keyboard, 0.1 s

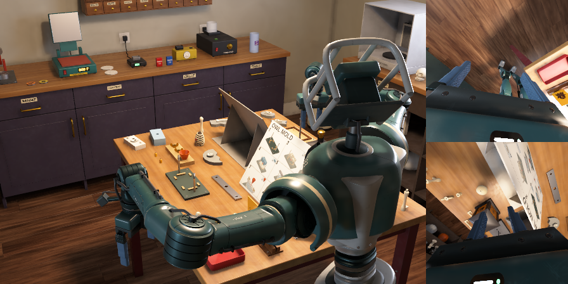R 367 746 1674, 1 100 1, -99 1 -12, 46. L -197 787 993, 0 100 0, 44 0 90, 110. Base. Camera 1053, 0 44 90, 100 1 0

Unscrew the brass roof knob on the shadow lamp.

R> d7 f4 w13 e9
